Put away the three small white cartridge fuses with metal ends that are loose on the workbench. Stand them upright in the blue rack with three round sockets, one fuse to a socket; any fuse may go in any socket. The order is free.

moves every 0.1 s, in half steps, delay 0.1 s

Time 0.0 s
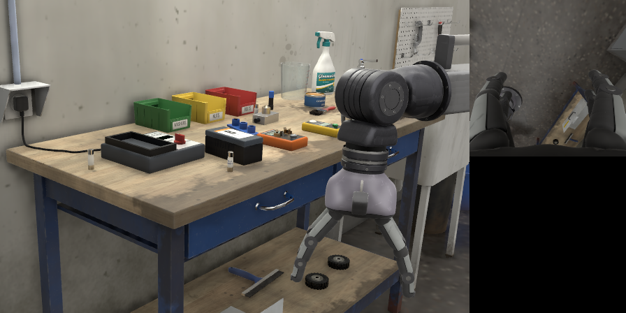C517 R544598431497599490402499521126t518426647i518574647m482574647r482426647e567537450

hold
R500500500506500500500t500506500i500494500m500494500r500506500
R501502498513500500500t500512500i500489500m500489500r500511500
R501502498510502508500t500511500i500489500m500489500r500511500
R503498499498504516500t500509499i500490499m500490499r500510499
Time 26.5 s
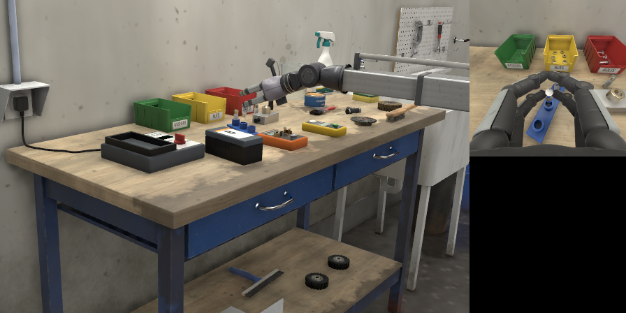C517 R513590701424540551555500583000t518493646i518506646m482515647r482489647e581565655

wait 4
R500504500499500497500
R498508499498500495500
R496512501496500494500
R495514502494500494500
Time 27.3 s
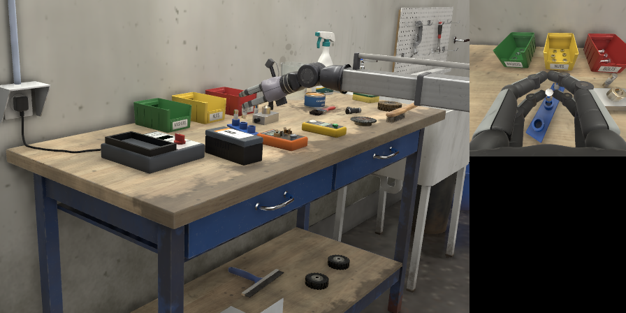C517 R513591700425543550555500583000t518493646i518506646m482515647r482489647e580565656

R494512504496500494500
R497510503496500494500
R498508499498500495500
R500506500
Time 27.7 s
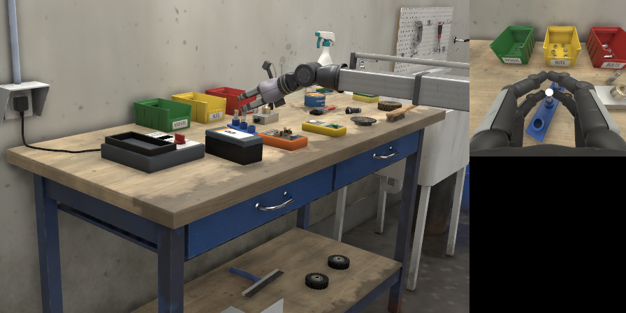C517 R512593701426547549556500583000t518493646i518506646m482515647r482489647e578565657

R503506499499500497500
R503506499497500497500
R500504500
R497504501499500497500
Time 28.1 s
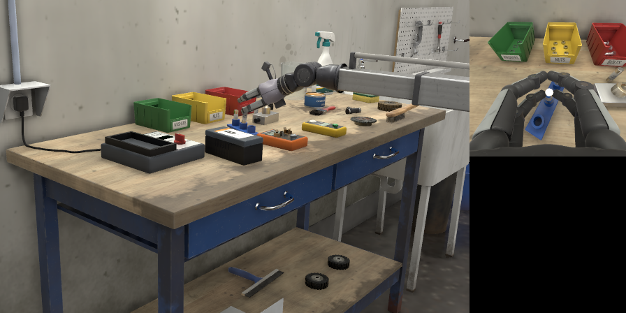C517 R512595701428549548556500583000t518493646i518506646m482515647r482489647e578564657

hold
hold
hold
R499504502498500499500
R497508501499500497500
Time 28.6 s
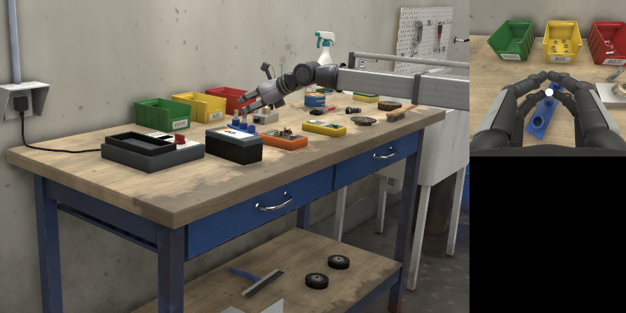C517 R512595701428550548556500583000t518493646i518506646m482515647r482489647e577564658

R497512503498500495500
R495512502496500494500
R497512503496500494500
R497510501496500494500
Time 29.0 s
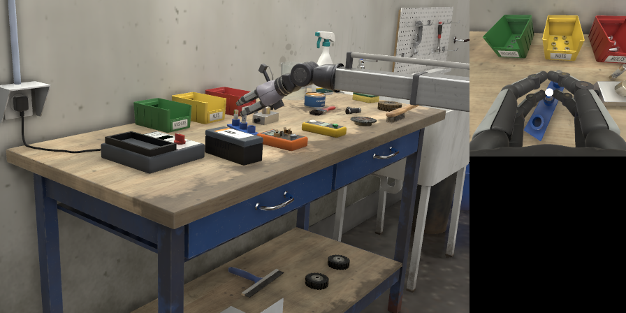C517 R511598701430554547556500583000t518493646i518506646m482515647r482489647e575565659

R497508501498500495500
R497506501
R499504502499500497500
R500502500
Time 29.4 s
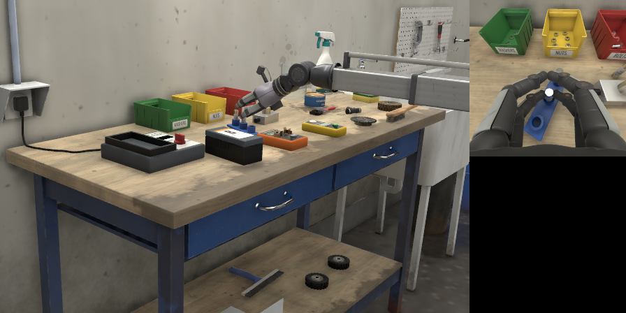C517 R511599702431556546556500583000t518493646i518506646m482515647r482489647e574565659

hold
hold
Rt500501499
Rt500498499i500502499m500496498r500502498
Rt500490500i500509500m500502499r500495499
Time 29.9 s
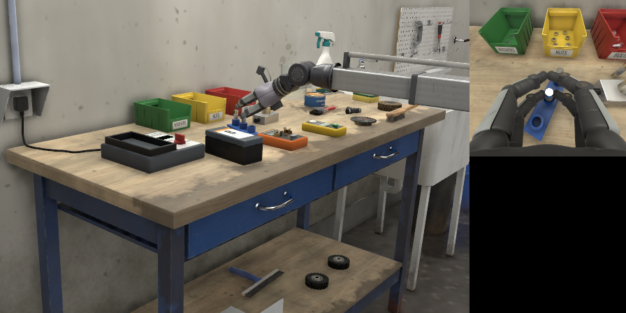C517 R511599702431556546556500583000t518493646i518506646m482515647r482489647e574565659

Rt500486501i500515501m500506500r500490500
Rm500507500r500490500
hold
Rr500497500
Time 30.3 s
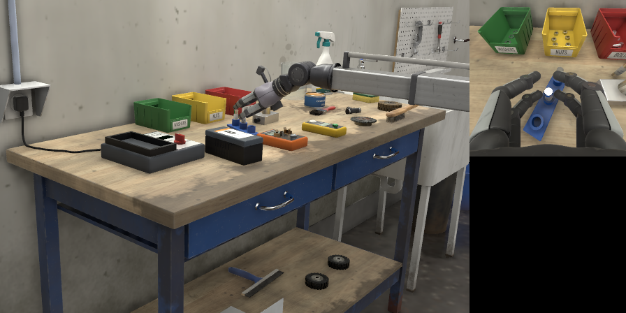C517 R511599702431556546556500583025t518479647i518520647m482520647r482480646e574565660

hold
R500498500
R500490500502500505500
R503480499506500508500
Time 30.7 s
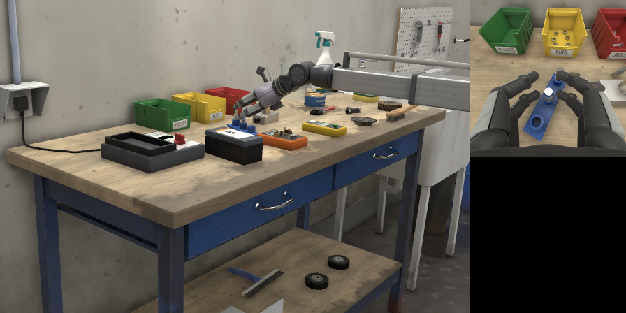C517 R511599702431556546556500583027t518479647i518521647m482522647r482478646e574565659

R505470504508502513500
R507464511511502517500
R510468527510502514500
R513476541509504512500
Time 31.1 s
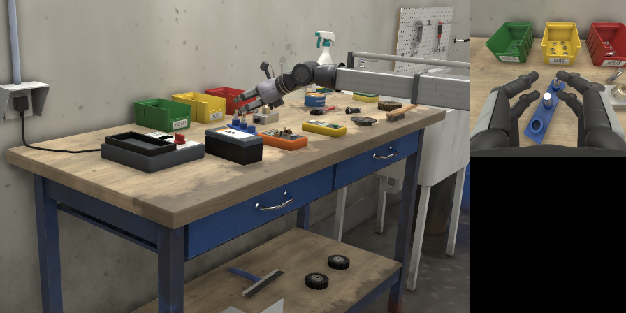C517 R512593703427546550556500583027t518479647i518521647m482522647r482478646e578564659

R516486563504506508500
R517494576503508503500
R521500590502510501500
R523500597500510500500
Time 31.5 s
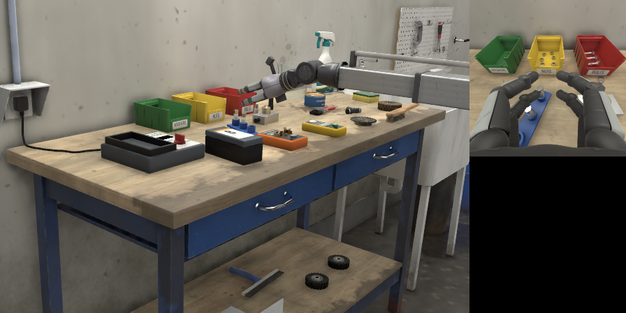C517 R515590714427542554559500581027t518479647i518521647m482522647r482478646e580564666

R523500597500510500500
R522500593500508500500
R521502584500508500500
R516504574498508499500
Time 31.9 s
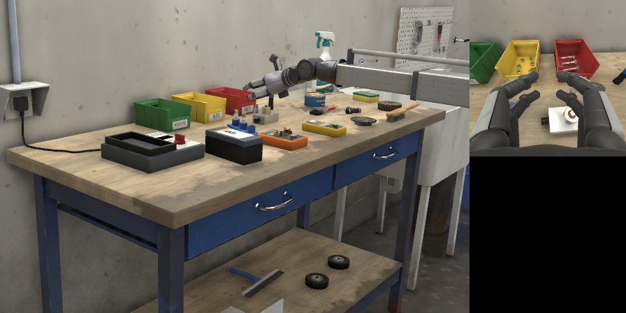C517 R520590737431542559565500576027t518479647i518522647m482522647r482478646e582564686

R511508557499506497500
R509508541499504497500
R505506521499502497500
R502504511497502497500
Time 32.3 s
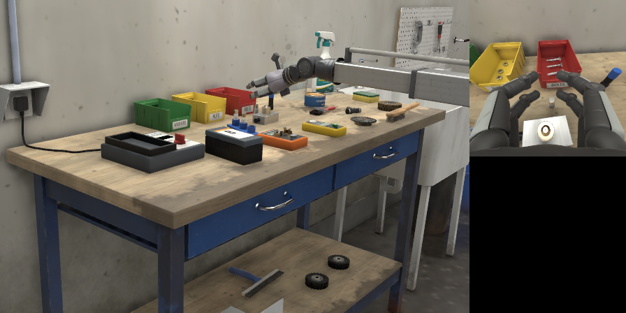C517 R523592748434544561568500574027t518479647i518522647m482522647r482478646e582565694

hold
hold
hold
hold
hold
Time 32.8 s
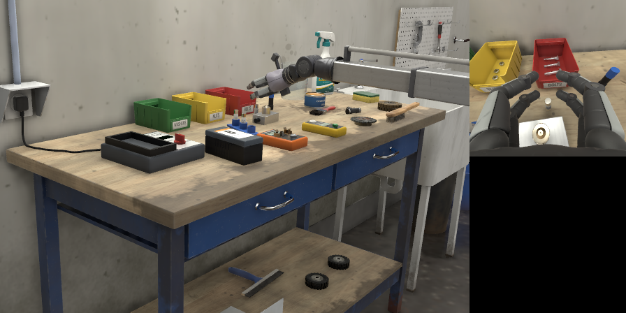C517 R523592749435545561568500573027t518479647i518522647m482522647r482478646e582564694

R500506500499500497500t500501500i500498500m500498500r500501500
R500512500497500497500t500505498i500493498m500493498r500507498
R500520500494500494500t500502500i500498500m500498500r500502500
R500526500491500490500t500503499i500496499m500496499r500504499
R499526502490500488500t500506498i500491497m500492497r500508497
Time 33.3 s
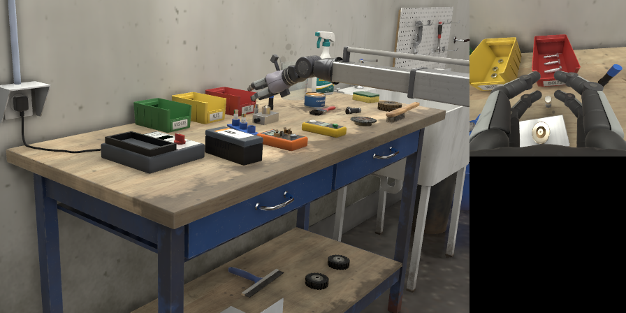C517 R523595749436548560568500573020t518482646i518517646m482518646r482482646e581565695

R497526501490500488500t500499501i500502501m500501501r500499501
R497522501491500490500
R497516501492500493500i500506502m500505502
R499510502496500494500
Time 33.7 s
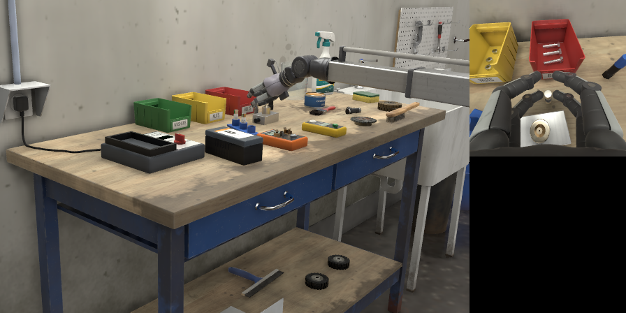C517 R523600749440558556568500573021t518481647i518518647m482518647r482482646e578565698

hold
hold
hold
Rt500506500i500495500m500495500r500505500
hold
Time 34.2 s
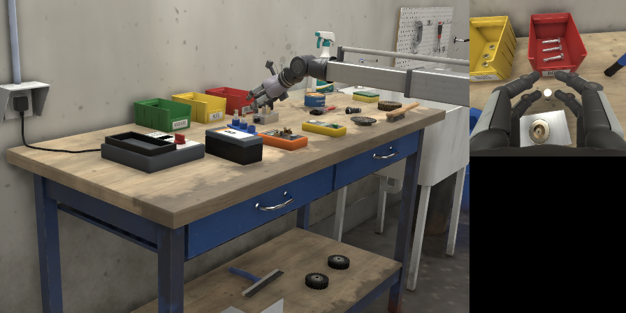C517 R523601749441559555568500573021t518482647i518518647m482518647r482482647e577565698

Rt500506500i500495500m500495500r500505500
Rt500506500i500494500m500495500r500505500
Rt500506500i500495500m500495500r500505500
Rt500506500i500494500m500499500r500501500
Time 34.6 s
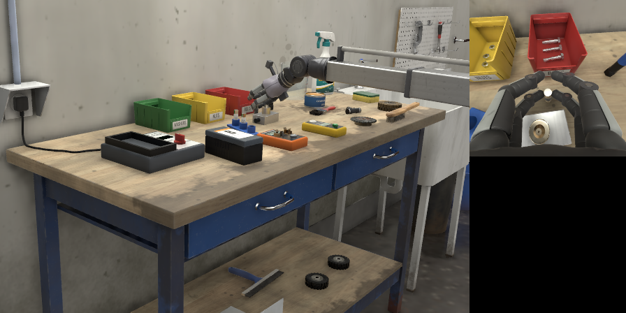C517 R523601749441559555568500573005t518491647i518511647m482514647r482486647e577565698

Rt500505499i500494499r500500499
Ri500494500
R500494500501500503500t500503499i500496499m500493498r500507498
R503482499506500508500t500506497i500492496m500488496r500513496
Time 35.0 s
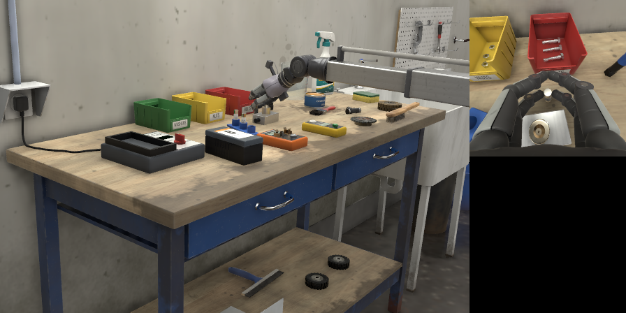C517 R523601749441559555568500573000t518494647i518507647m482514647r482486647e577565698

R503466492512500515500t500503498i500496497m500492497r500508498
R503452484519498519500
R503446467520498520500
R501452449517496519500t500503499
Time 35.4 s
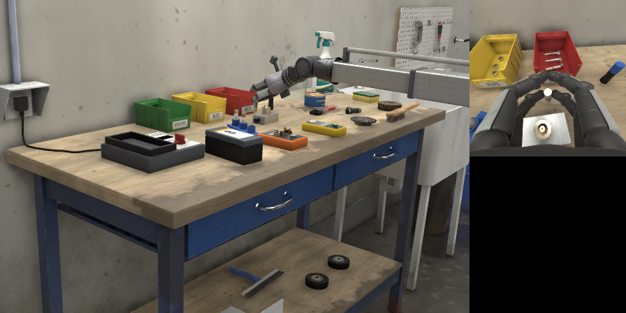C517 R523592746434544561568500574000t518494646i518507646m482513647r482487647e582565691

R498466427510494512500
R494482409506492506500
R495494396501492503500
R493500389499490502500
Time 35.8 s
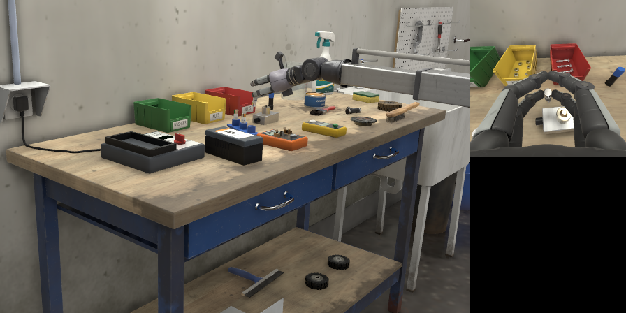C517 R522587731429538560564500576000t518495646i518507646m482513647r482487647e585564680

R493500389500490500500t500502499i500497499
R492500387502490501500
R493502395500490500500
R493504402498490499500i500497498
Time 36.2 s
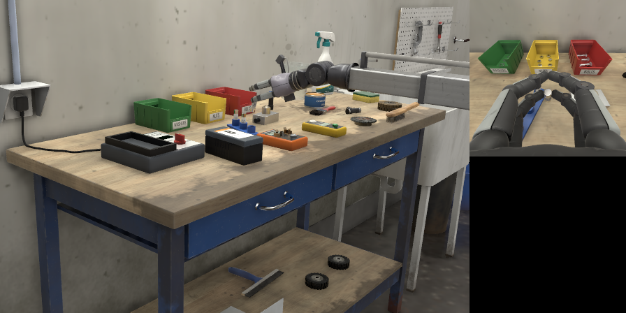C517 R520588705425537554558500581000t518494646i518508646m482513647r482487647e587565657

R495506418497492497500
R496508435498492495500
R496510458498494495500
R497508478
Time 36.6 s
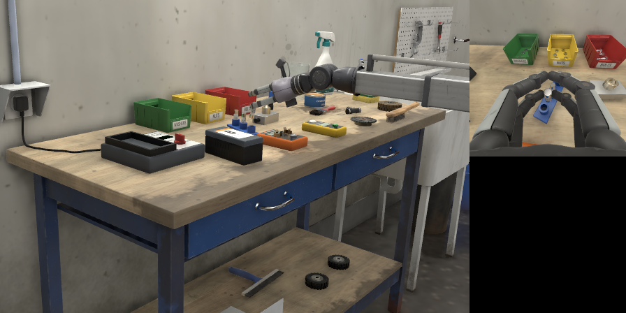C517 R519589691423540550554500584000t518495646i518508646m482513647r482487647e588565647

R499506491497500497500
Rt500503499i500496499
hold
hold
hold
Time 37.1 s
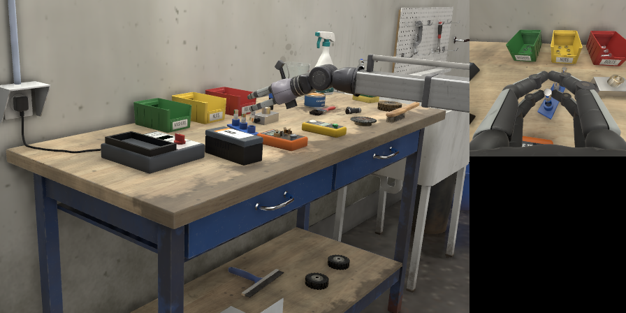C517 R519590690423541549554500584000t518495646i518508646m482513647r482487647e587565646

hold
Rt500502499
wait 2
R500504500499500497500
R498508499497500497500
R497512501496500494500
R495512502496500494500
R497512503496500494500
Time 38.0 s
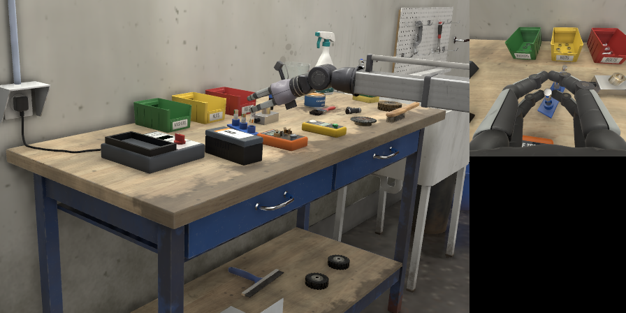C517 R519592690424544549554500584000t518495646i518508646m482513647r482487647e587565646

R497510503498500495500
R499508502498500495500
R500506500
R501506498499500497500
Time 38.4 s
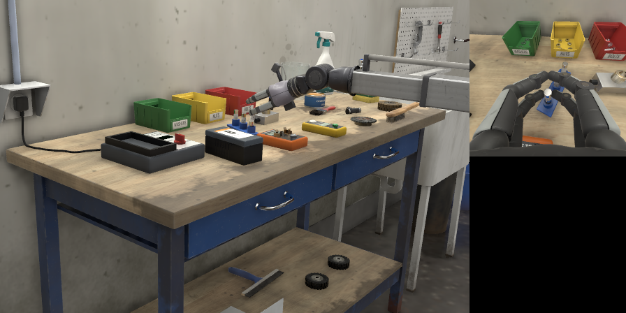C517 R518594691426547548554500584000t518495646i518508646m482513647r482487647e585565648

R501506498499500497500
R500506500499500497500
R500504500499500497500
hold
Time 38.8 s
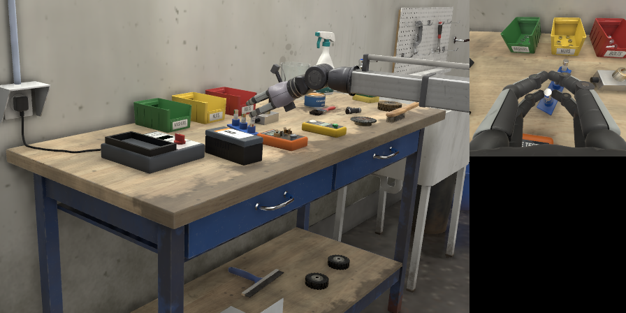C517 R519595690427549547554500584000t518495646i518508646m482513647r482487647e585565648

hold
hold
R497504501499500497500
R497506503497500497500
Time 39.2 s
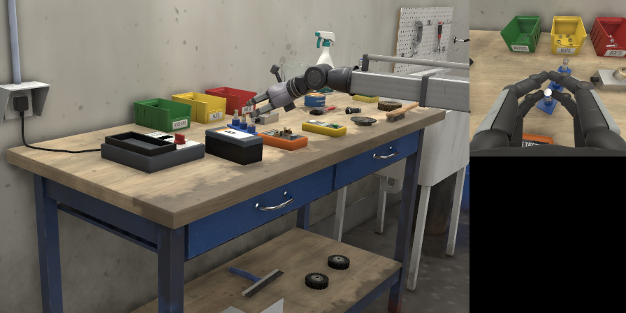C517 R519595690427550547554500584000t518495646i518508646m482513647r482487647e585565648

R495510502496500494500
R497512503496500494500
R497512503496500494500
R497512503496500494500
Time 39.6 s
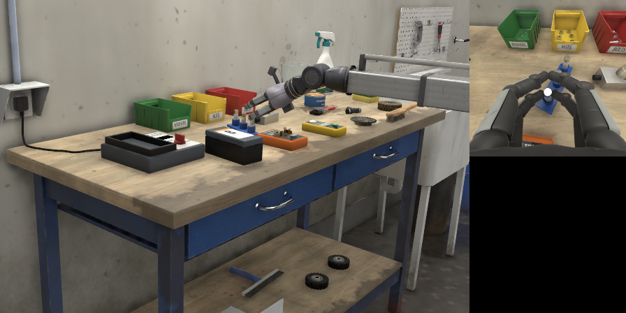C517 R518598691429554546554500584000t518495646i518508646m482513647r482487647e582565649

R497508501498500495500
R498506499
R500504500499500497500
Rt500502499
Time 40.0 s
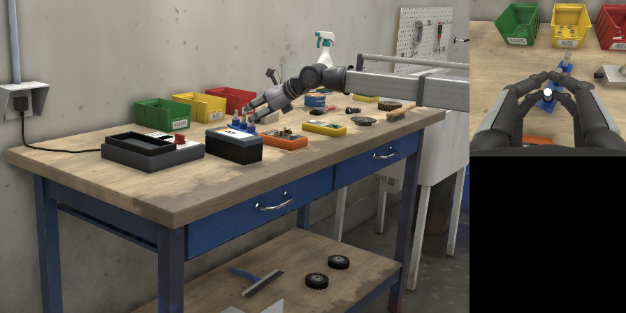C517 R517599691431556545554500584000t518495646i518508646m482513647r482487647e581565650

hold
hold
Rt500500499i500499499m500495498r500506498
Rt500492500i500506500m500502499r500499499
Rt500483501i500515501m500510500r500491500
